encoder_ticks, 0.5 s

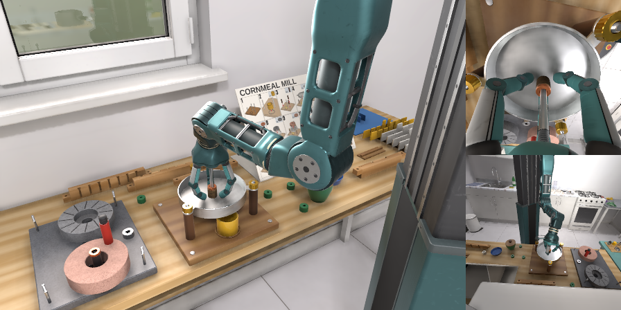R joints 31 -3 100 -26 -67 -136, 342 -211 77, 0 1 -100, -33 95 1, 39, tips 0 -28 152, 24 14 153, -24 14 153. Torso joints 820. Base. Camera 140 552 633, 16 -85 -50, -98 -18 -2
2405,2011,3187,1750,1291,497,39,0,-28,152,24,14,153,-24,14,153,820,0,0,2048

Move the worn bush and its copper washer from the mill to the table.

2405,2010,3188,1749,1293,497,25,0,-20,152,17,10,153,-17,10,153,820,0,0,2048
